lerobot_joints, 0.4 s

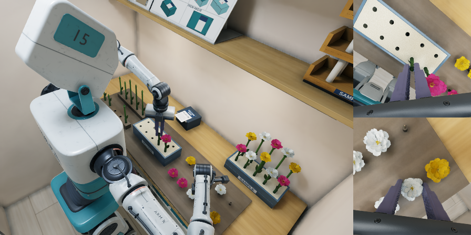R joints 100 94 -113 131 70 -80 87, 322 -421 43, 11 -13 -98, -74 -68 1, 46. L joints 118 2 -106 95 -63 74 -53, 372 -55 170, 0 0 -100, 67 -74 0, 11. Torso joints 398. Base. Camera -104 -582 945, 55 49 -68, 72 -69 9
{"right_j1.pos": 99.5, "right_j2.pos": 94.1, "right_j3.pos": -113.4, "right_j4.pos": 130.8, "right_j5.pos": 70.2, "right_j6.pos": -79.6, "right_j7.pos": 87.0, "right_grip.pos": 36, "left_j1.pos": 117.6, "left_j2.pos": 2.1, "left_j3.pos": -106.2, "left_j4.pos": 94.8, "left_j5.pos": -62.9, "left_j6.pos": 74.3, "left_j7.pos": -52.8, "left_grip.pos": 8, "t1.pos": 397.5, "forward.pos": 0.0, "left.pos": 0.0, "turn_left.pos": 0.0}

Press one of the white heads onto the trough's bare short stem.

{"right_j1.pos": 99.5, "right_j2.pos": 94.0, "right_j3.pos": -113.4, "right_j4.pos": 130.8, "right_j5.pos": 70.2, "right_j6.pos": -79.6, "right_j7.pos": 87.0, "right_grip.pos": 30, "left_j1.pos": 116.7, "left_j2.pos": 1.8, "left_j3.pos": -107.0, "left_j4.pos": 95.1, "left_j5.pos": -63.8, "left_j6.pos": 73.3, "left_j7.pos": -52.4, "left_grip.pos": 18, "t1.pos": 397.5, "forward.pos": 0.1, "left.pos": 0.0, "turn_left.pos": 0.0}
